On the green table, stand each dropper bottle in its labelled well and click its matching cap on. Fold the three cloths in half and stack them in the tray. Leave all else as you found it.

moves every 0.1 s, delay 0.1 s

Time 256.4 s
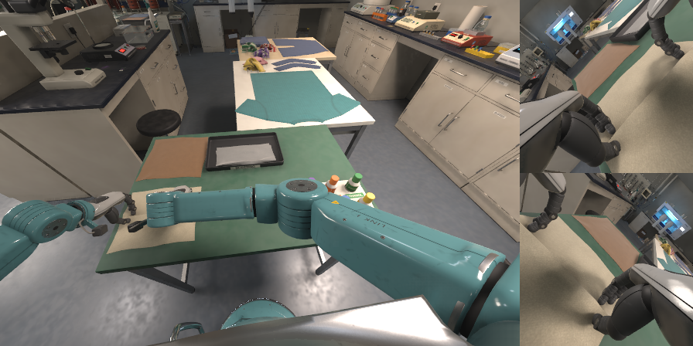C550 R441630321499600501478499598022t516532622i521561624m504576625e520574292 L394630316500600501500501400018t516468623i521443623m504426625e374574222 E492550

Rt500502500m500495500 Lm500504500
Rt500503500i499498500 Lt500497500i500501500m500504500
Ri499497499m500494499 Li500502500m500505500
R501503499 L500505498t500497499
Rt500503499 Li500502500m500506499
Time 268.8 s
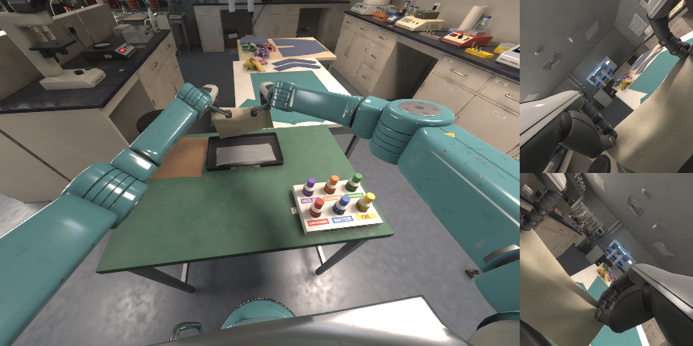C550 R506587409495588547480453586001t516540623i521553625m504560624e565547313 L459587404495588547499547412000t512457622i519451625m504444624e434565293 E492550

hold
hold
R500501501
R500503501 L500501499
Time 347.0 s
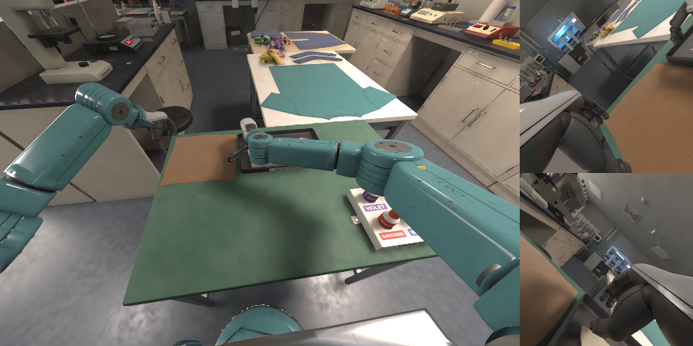C550 R488606385489584554484445582030t515525624i521570625m504569625e562564308 L424594366500600504499504400075t515498624i521408625m504408625e396566275 E492550

R500502500
R500501500
L500500500
hold
hold
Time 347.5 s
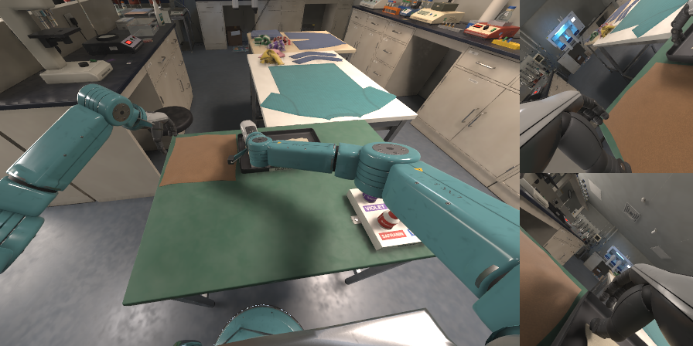C550 R488607385489584554484445582030t515525624i521570625m504569625e562565307 L424595366500600504499504400075t515498624i521408625m504408625e396566275 E492550

hold
R500501500
R500502500
R500503500
hold
R501503500
hold
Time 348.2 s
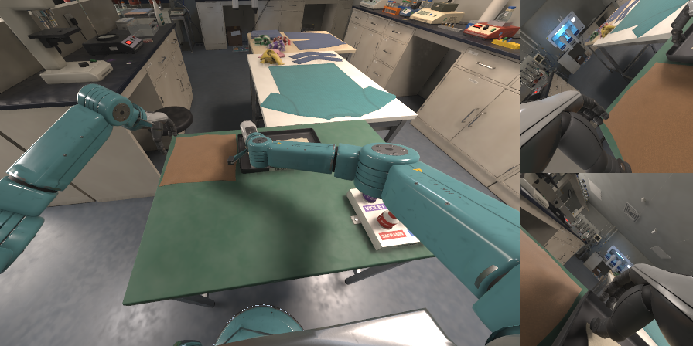C550 R488608385489584554484445582029t515526624i521570625m504569625e562565307 L424595366500600504499504400075t515498624i521408625m504408625e396566275 E492550

Rt501498501
R500503501
hold
Rt501497501
hold
Rt501496501
hold
Rt501495500
R500502502
R500502504
R500502505t500495501
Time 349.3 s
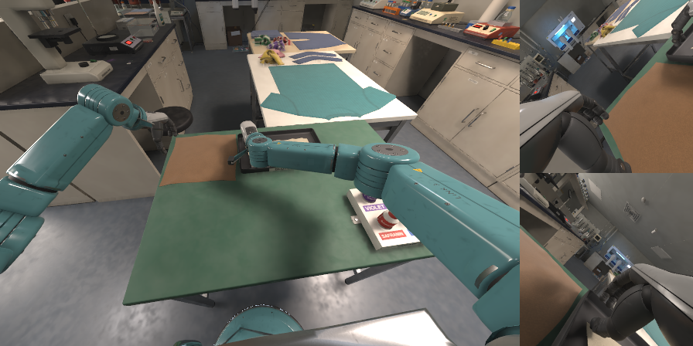C550 R488608386489584554484445582030t515525624i521570625m504569625e561565307 L424595366500600504499504400075t515498624i521408625m504408625e396566275 E492550

R500503506t500496501
R501502507
R501503507
R501503508t500499501
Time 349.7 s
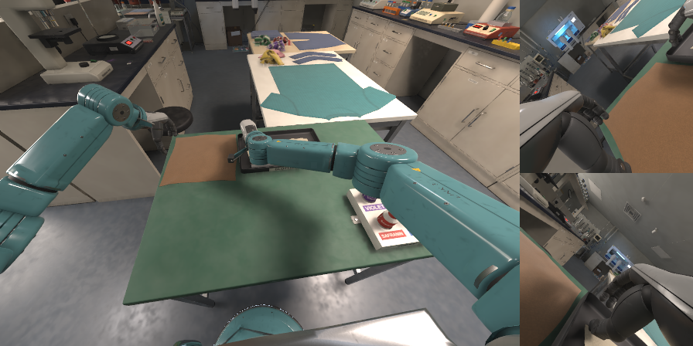C550 R488607388489584553484446582032t516522625i521570625m504569625e560565308 L424595366500600504499504400075t515498624i521408625m504408625e396566276 E492550

R501503508
R501503507t499500500
R501503505t499501500
R501503504t498501500
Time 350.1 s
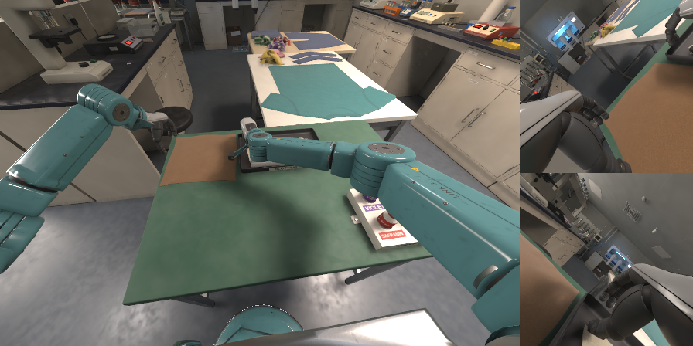C550 R488607390489584553484446582032t516522625i521570625m504569625e559564308 L424595366500600504499504400075t515498624i521408625m504408625e396566275 E492550

Rt498501500
Rt498501500
hold
hold
R501500501t499501499
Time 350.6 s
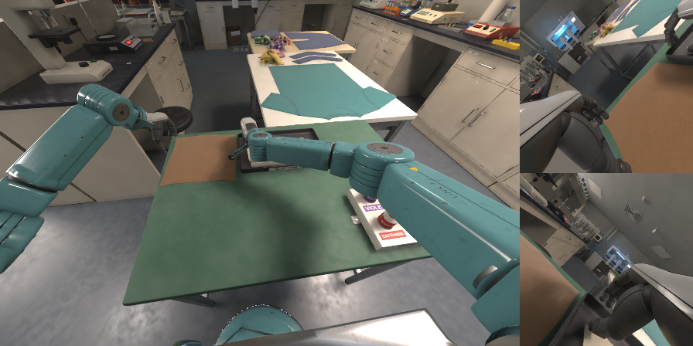C550 R488608390489584553484446582030t515524625i521570625m504569625e559564308 L424595366500600504499504400075t515498624i521408625m504408625e396566275 E492550

R501497501
R501492501
R500487500
R499484499t500499500
R497482497499500499500
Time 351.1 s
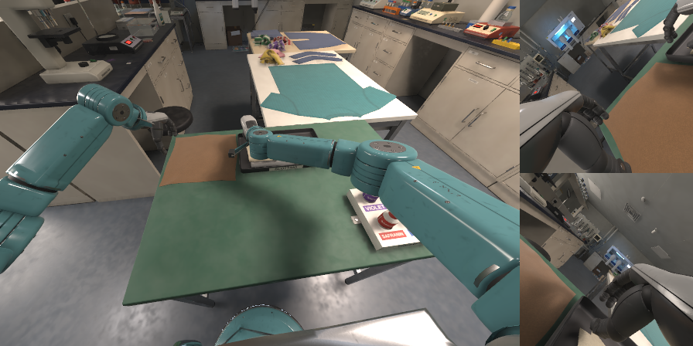C550 R488604390489584554484445582030t514525624i521570625m504569625e560562308 L424595366500600504499504400075t515498624i521408625m504408625e396566275 E492550

R494484494496500499500
R492487492493500498500t501500500
R489490489491500497500
R488491488490500497500
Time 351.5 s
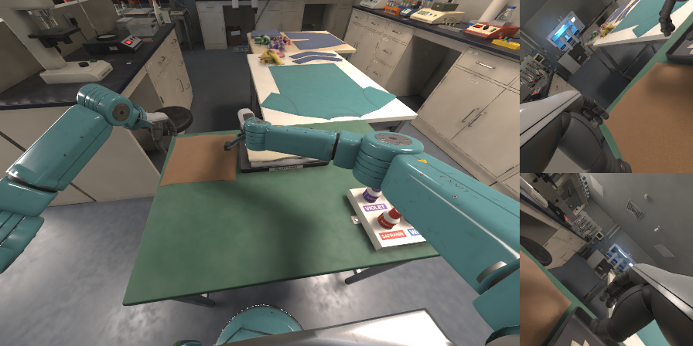C550 R486598387491587548483451586030t515524624i521570625m504569625e559558310 L424595366500600504499504400075t515498624i521408625m504408625e396566275 E492550

R488492487490499497500e490485504
R488493488490499497500
R488493488490500497500
R488494488490500498500
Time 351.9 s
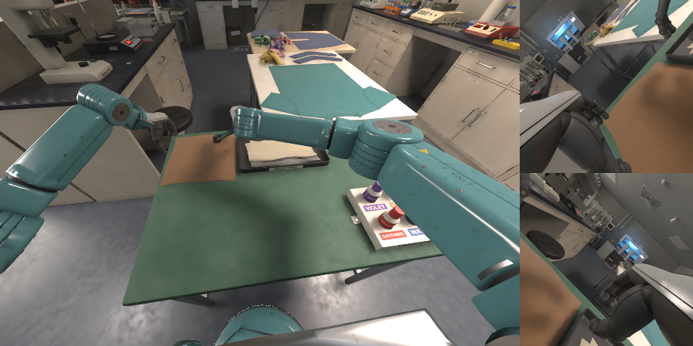C550 R481595382495594535480465592030t515524624i521570625m504569625e554552311 L424595366500600504499504400075t515498624i521408625m504408625e396566275 E492550

R488495488490500498500
R489498489490500498500
R490501490490500498500
R490503491491501498500
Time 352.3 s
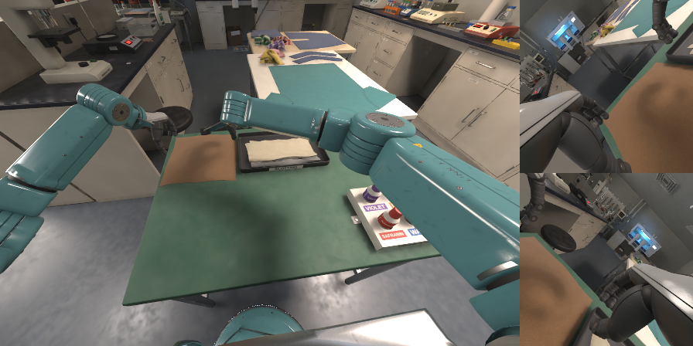C550 R476593376497598521479479596030t515524624i521570625m504569625e548550310 L424595366500600504499504400075t515498624i521408625m504408625e396566275 E492550

R491503492491501499500
R491503492492501499500
R493502494493501499500
R495502495495500499500
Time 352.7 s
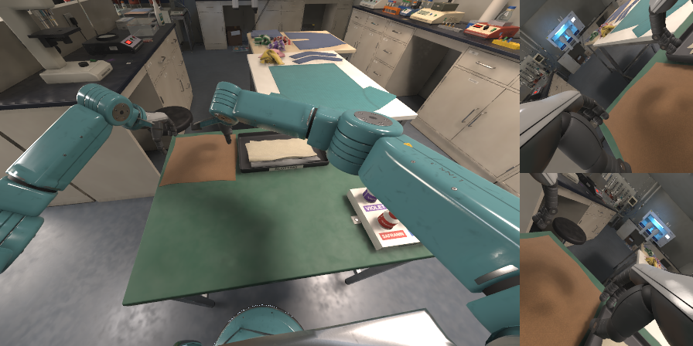C550 R472595372499600508480492598030t515524624i521570625m504569625e542549309 L424595366500600504499504400075t515498624i521408625m504408625e396566275 E492550

R497501497497500500500e495495500
R498501498498500500500e497494500
hold
hold
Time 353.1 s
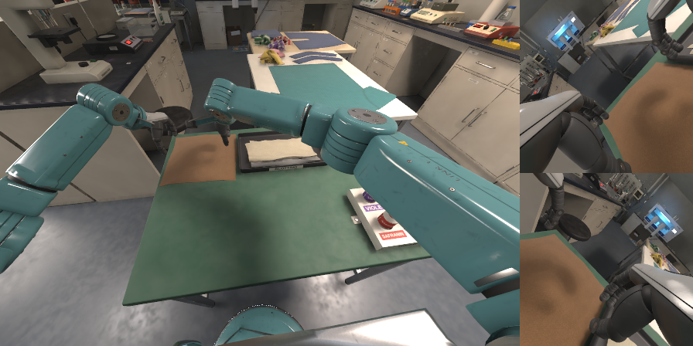C550 R471595371500600504480496598030t515524624i521570625m504569625e541547309 L424595366500600504499504400075t515498624i521408625m504408625e396566275 E492550

hold
R502500501t500496500i500503500m500504500 L502500501t500496500i500504500m500503500
R505499501t500491500i500509500m500510500 L505499501t500491500i500510500m500509500
R511498503501500500500t500491500i500509500 L510498503501500500500t500496500i500502500m500504500
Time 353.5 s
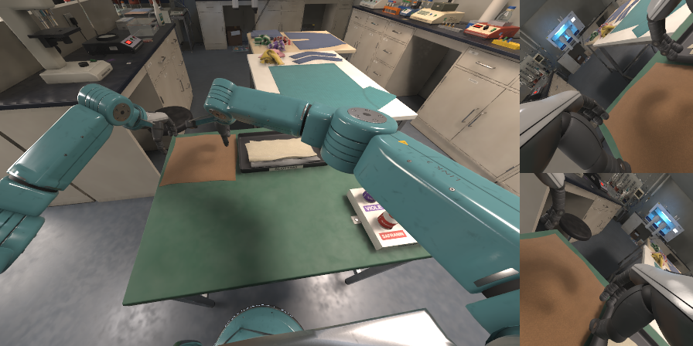C550 R472595371500600504480496598037t515521624i521573625m504573625e542547309 L425595366500600504499504400068t515495624i521412625m504411625e396566276 E492550

R516497504502500500500 L514497505502500501500t501494500i500503500e505498505
R522497506503500500500 L520496507503500501500t500498500i500503500m500502500e507498507
R527496507504500501500m500501500 L525496508504499500500t500495500i500506500m500505500
R532494509505500501500 L530495509505499500500t500495500i500506500
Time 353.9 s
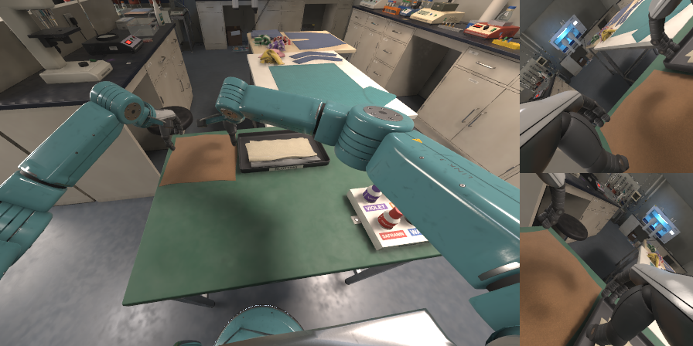C550 R480593373499600508480492598049t515515624i521579625m504579625e551547311 L432593369499600508499508400058t515490624i521417625m504416625e400565278 E492550

R536493509505500501500e538497502 L534494511506500501500t500496500m500505500
R539493510505499501500 L537493512506500501500m500501500
R541493511505499500500 L538494512506499500500t500494500i500505500m500502500
R541494511505499500500 L538494512506499500500t500499500i500501500m499500500
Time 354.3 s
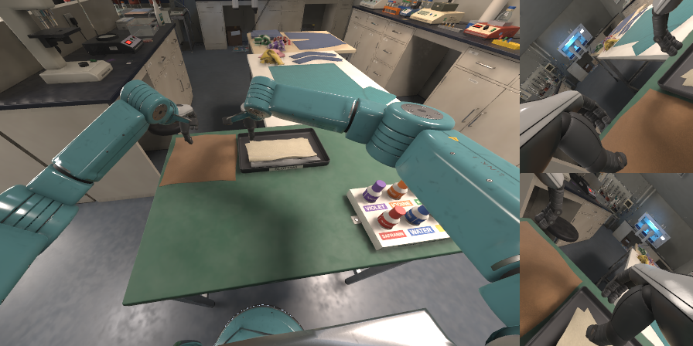C550 R496591378498599516480484597050t515515624i521579625m504579625e567547311 L447591374498599516500516401050t515485624i521422625m504419625e409566284 E492550

R540495512506500501500 L537495513506500501500t500501500i500499500m500501500
R540497513506500501500e534500493 L536497515506500501500
R539500515506500501500e531500492 L536500517506500500500
R538503517506500501500e528503491 L535503519507500500500
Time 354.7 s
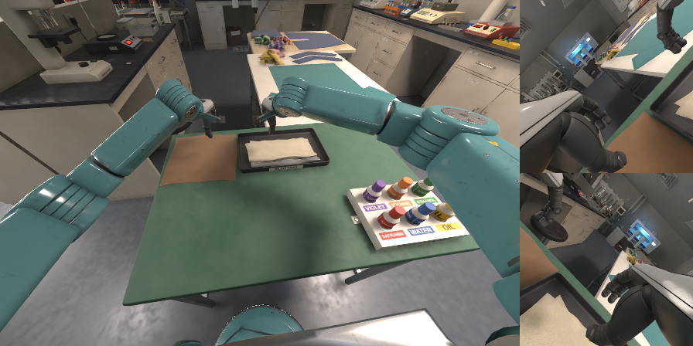C550 R513589384497597525480475595050t515515624i521579625m504579625e581547309 L463590380498597524500524403050t515485624i521421625m504420625e420566288 E492550

R538506519506500501500e525506491 L535505521507500500500
R538506520506500501500e522506491 L535506522507500500500
R537506520507500502500e520505491 L534506521507500500500
R536507518507500502500 L533507520507500500500e536490506
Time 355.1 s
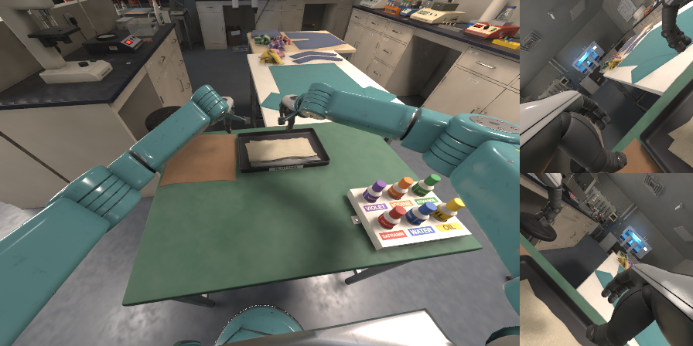C550 R529591392495594533480466592050t515515624i521579625m504579625e591550305 L477592389498594533500533406050t515486624i521421625m504420625e435564292 E492550

R534508517506500501500 L531508518506500500500e535486506
R527511513504500501500 L526511515505500500500e531486504
R520514509503500501500 L519514511504500500500e527490501
R513515506 L512515506e521493499
